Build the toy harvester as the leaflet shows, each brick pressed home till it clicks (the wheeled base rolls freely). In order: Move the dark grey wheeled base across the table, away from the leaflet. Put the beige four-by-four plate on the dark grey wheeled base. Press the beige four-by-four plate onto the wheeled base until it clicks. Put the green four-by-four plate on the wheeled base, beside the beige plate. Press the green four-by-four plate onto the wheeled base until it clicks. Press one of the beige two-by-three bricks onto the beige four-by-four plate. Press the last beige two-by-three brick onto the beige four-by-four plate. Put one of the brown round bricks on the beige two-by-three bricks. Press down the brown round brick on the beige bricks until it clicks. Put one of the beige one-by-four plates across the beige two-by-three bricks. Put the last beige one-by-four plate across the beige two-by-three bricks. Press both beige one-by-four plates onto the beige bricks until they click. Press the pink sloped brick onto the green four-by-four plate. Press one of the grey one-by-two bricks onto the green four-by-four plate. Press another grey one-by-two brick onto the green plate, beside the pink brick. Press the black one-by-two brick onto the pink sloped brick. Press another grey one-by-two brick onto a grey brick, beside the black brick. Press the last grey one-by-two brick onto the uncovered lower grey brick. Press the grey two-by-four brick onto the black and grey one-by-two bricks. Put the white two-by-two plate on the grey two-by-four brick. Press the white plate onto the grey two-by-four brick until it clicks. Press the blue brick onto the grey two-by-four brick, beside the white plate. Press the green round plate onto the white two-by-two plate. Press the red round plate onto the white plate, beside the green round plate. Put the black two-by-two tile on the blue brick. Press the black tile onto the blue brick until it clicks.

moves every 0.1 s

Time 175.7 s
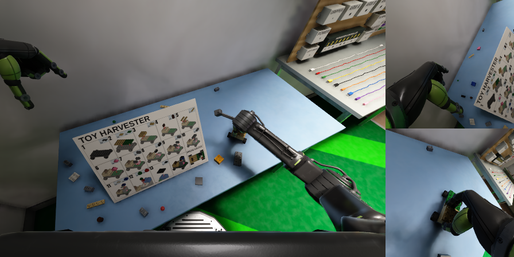C554 R551651358499600501546499589041t514519624i524574625m506575625r490543556l479541551e591607277 L409560324500600500483500401071t515512623i515396624m506457575r490460566l479461560e365550248 E500554

R500509496t504533490i498483496m500483495 L500510502500502500500t500487502i500507501
R500504496t501510498i499495499m500495499 L497522503500505500500t500483500i500512501
R500503497t500499500i500501500m500501500 L495535504500508500500t500483496i500512500
R500503498t500497500i500504500m500504500 L493543504500512500500t500487490i500506499
R500502498500500500500t500495500i500506500m500506500 L492549503500515500500t501488484i500508489
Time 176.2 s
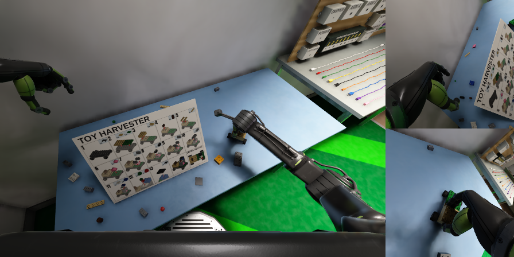C554 R550651356499600500545500589045t514515624i524575625m506576625r490543556l479541551e591607276 L406574325500600500471500404045t515493620i515410625m506457575r490460566l479461560e364548239 E500554

R500499498t501490500i500512500m500512500r500499502l501498502 L492550503501517500500t501489487i501512482
R502490497t501493500i500512500m500512500r500498506l500498505 L492551504501519500500t501488492i501510484
R505479494t501497500i500509500r500498504 L491551504501520500500t500490497i501509491
R512468485500497500500i500499500m500499500r500498506 L492551504500521500500t500494499i501510498
R518463475500495500500m500495500r500499505l500501503 L492550503500521500500t500498499i501511499
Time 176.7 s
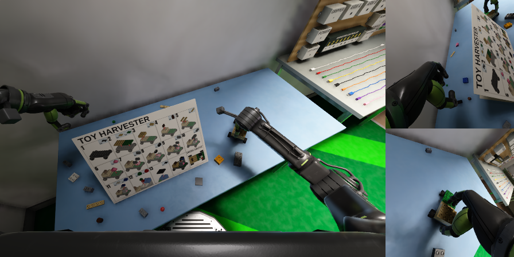C554 R552643353499600500544500590065t515508624i524588625m506589625r490541561l478539555e595605274 L402603328500600499439500420020t517476607i516427608m506457575r490460566l479461560e365549238 E500554

R523462469500493500500t500501500i500496500 L492550503501521500500t500501500i501505500
R525463466500492500500l500500503e539476478 L492551503501521501500t500502500
R526465465499491500500i500499500r500500501 L492551503501521501500t500499500i501504499m500500498r500500499l500500499
R526466465499490500500 L492551504500520501500t501497500i500502500m500500499r501500500l500499500
R526466464500489500500 L492550504500518501500t501496500m500500501r500500501
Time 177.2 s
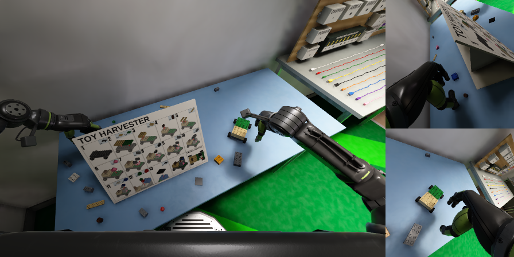C554 R564626337500600501532500595060t515509624i524584625m506584625r490540565l478540559e615593262 L397628330500600500416500446016t517476606i518434607m506457574r490460566l479461559e367562250 E500554

R527465465500488501500l501499501 L492549504501516501500t500498500i500501500m500500501r500500501e511527525
R526463467499488501500 L493545503501513500500t500495498i501505498m500500498r500500498l500500498e512524522
R525460470499488500500 L494538503501510500500t500499499i500502499m500500499r500500499l500501500e513524519
R521458477500489500500 L496528500500505501500t500499500i499499500m500500501
R517458484500490500500 L498518500i499497501m500500502r500500501
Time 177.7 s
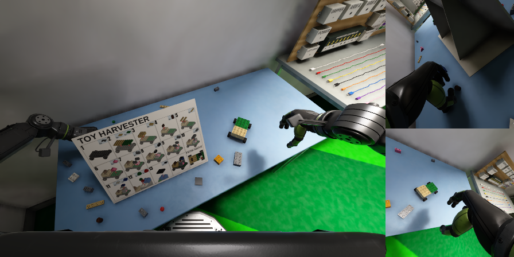C554 R578605319500600501509499600060t515509624i524584625m506584625r490540566l479539560e632555241 L393653333501600500405500468010t517472605i518437607m506457573r490460565l478461559e372575260 E500554

R515454491500490500500e496423471 L499511500
R514449498500490501500e492452474
R513447505500490501500
R511447510500491501500
R508450512500492501500
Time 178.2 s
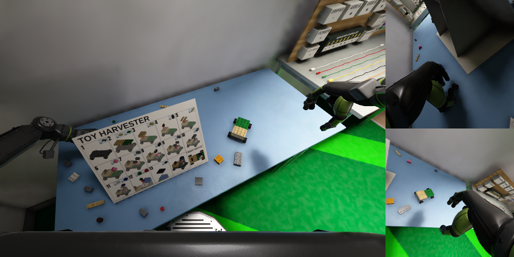C554 R585581319500600501492499600060t515509624i524584625m506584625r490540566l479539560e630531232 L393656333500600500405500468011t517472606i517435607m506457574r490460566l478461560e374577262 E500554

R507455511500493500500
R505464508500495500500
R503474506500497500500
R502484503
hold
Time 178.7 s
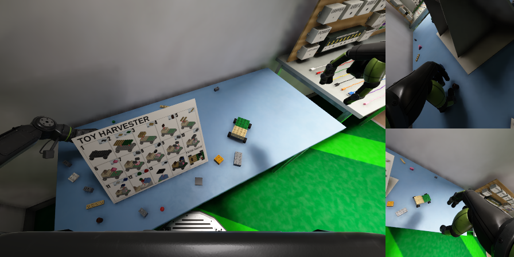C554 R587561324500600500483500598060t515509624i524584625m506584625r490540566l479539560e629527235 L393656333500600500405500468011t517472606i517435607m506457574r490460566l478461560e373577261 E500554

hold
hold
hold
hold
R500500498 L501499499
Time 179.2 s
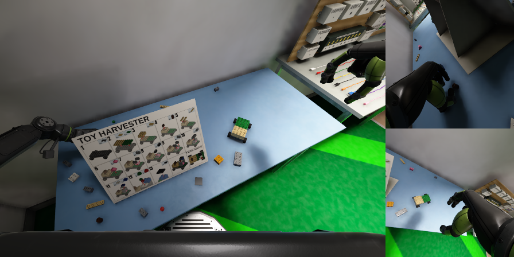C554 R587561324500600501483499599060t515509624i524584625m506584625r490540566l479539560e629527235 L393656333500600500405500468011t517472606i517435607m506457574r490460566l478461560e373577261 E500554

hold
hold
L500499500
L500502500
L501505500500501500500
L501507500
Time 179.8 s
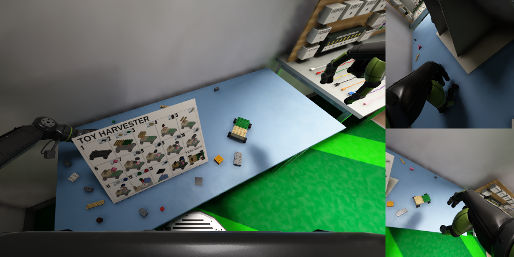C554 R587561324500600501483499599060t515509624i524584625m506584625r490540566l479539560e629528235 L393658333500600500405500468011t517472606i517435607m506457574r490460566l478461560e374578262 E500554

L501507500
L500507499
L501507499
L500505499
L500503499
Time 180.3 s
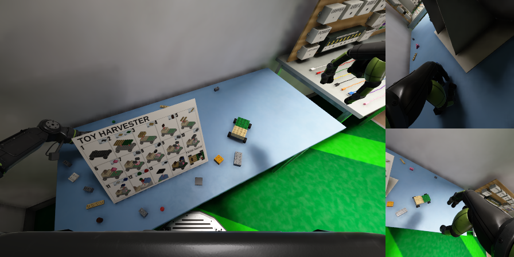C554 R587561324500600501483499599060t515509624i524584625m506584625r490540566l479539560e629528235 L393662333500600500405500469011t517472606i517435607m506457574r490460566l478461560e376580263 E500554

L500501499
hold
L500500499
hold
hold
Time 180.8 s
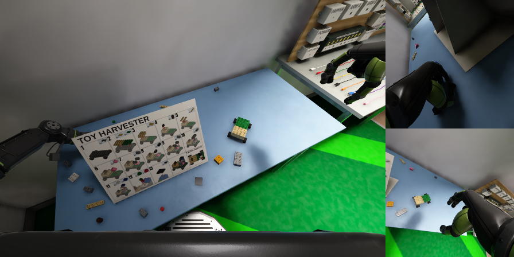C554 R587561324500600501483499599060t515509624i524584625m506584625r490540566l479539560e629528235 L393663333500600500405500469011t517472606i517435607m506457574r490460566l478461560e376581263 E500554

hold
Lt500495500i500504500
hold
Li500505500
Li500505500
Lt500499500i500505500
